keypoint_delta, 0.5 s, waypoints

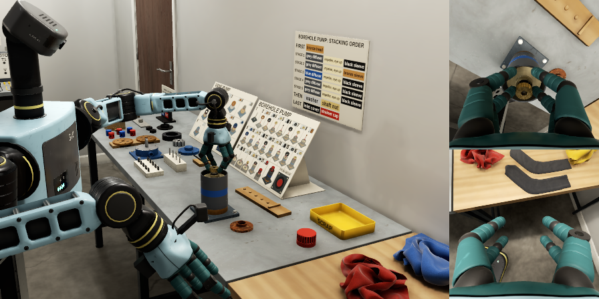R -24 467 725, 62 77 18, 27 0 -96, 56, tips 19 -36 131, 19 36 131, -19 36 131, -19 -36 131. L -23 549 1554, 0 100 0, 89 0 -46, 21, tips 19 18 131, 19 -19 131, -19 -20 131, -19 20 131. Base. Camera 708, 0 30 95, 100 0 0

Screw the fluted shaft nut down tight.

R500500500500500504502500496t500500500i500501500m500501500r500500500 L502500499493499501503499501i500500500m500517494r500485495 B500500500
